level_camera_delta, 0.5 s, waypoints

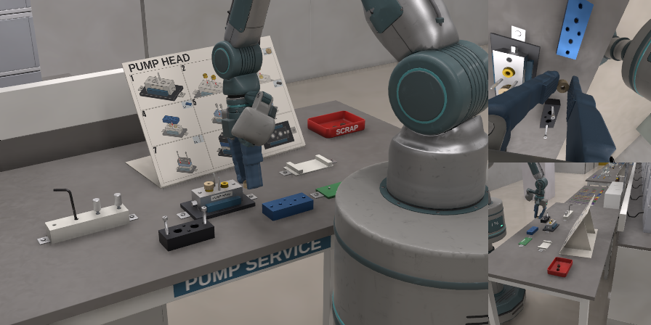R -1 585 1277, 10 98 -19, 47 -22 -85, 19. Base. Camera 675, -1 39 92, 100 3 0

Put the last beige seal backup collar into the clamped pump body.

R454484568500500499490 B500500500
